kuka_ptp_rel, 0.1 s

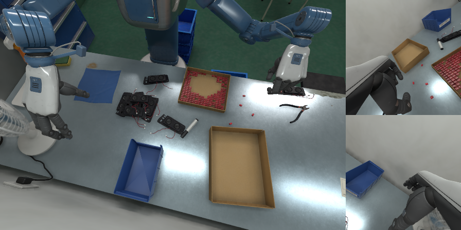R joints 87 22 -64 90 54 -97 57, 832 -35 315, 0 0 -100, 100 0 0, 136, tips 21 -15 175, 30 148 177, 6 149 178, -18 150 173, -40 147 146. L joints -11 52 56 115 68 -100 -7, 465 707 179, 2 -1 -100, -100 0 -2, 29, tips 22 -29 161, 24 -96 157, 9 -62 106, -14 -57 94, -30 -56 85. Torso joints 236. Camera 964 366 830, -36 -10 -93, -22 98 -2

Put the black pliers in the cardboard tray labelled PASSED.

L: PTP_REL {A1 -0.21, A2 -0.01, A3 0.55, A4 -2.53, A5 -0.15, A6 0.70, A7 -2.56}
L: GRIP(22.9)
L: SET_thumb({thumb_x 0.2, thumb_y -3.2, thumb_z -0.5})
L: SET_index({index_x 0.4, index_y 3.7, index_z 0.7})
